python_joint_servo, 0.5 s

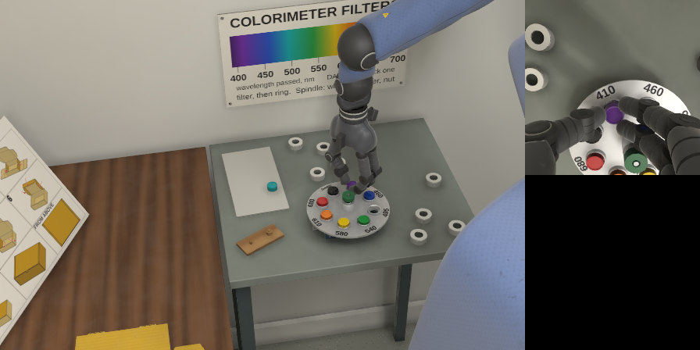R joints 115 26 -120 115 -64 12 -22, 681 -83 76, 0 0 -100, -95 -31 0, 12, tips 0 -19 177, 15 16 178, -15 16 178. Torso joints 651. Camera -438 681 1226, 69 -33 -64, -47 -88 -5
arm.servo_j([2.004, 0.456, -2.096, 2.002, -1.124, 0.217, -0.391])
arm.gripper.move(0.012)
arm.move_thumb(0.000, -0.019, 0.177)
arm.move_index(0.015, 0.016, 0.178)
arm.move_middle(-0.015, 0.016, 0.178)
torso.move(0.651)

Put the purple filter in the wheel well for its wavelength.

arm.servo_j([1.998, 0.455, -2.097, 2.000, -1.122, 0.212, -0.391])
arm.gripper.move(0.000)
arm.move_thumb(0.000, -0.011, 0.174)
arm.move_index(0.015, 0.010, 0.176)
arm.move_middle(-0.015, 0.011, 0.176)
